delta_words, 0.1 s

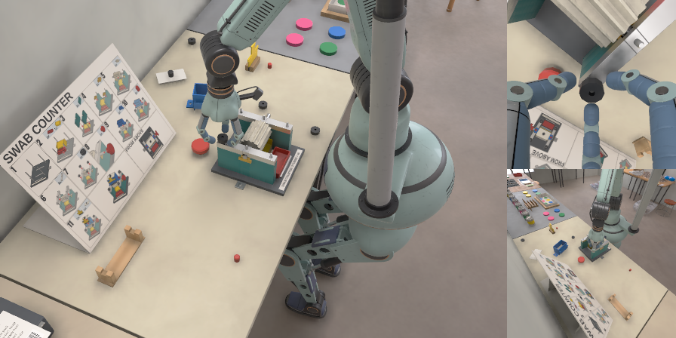R -58 890 846, 0 100 1, -18 1 -98, 37, tips 0 -27 146, 23 13 146, -23 13 147. Base. Camera 1013, 2 77 64, 100 -2 0

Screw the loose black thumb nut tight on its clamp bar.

R right 0 ccw 29 open 1t500500500i500500500m500500500 B500500500
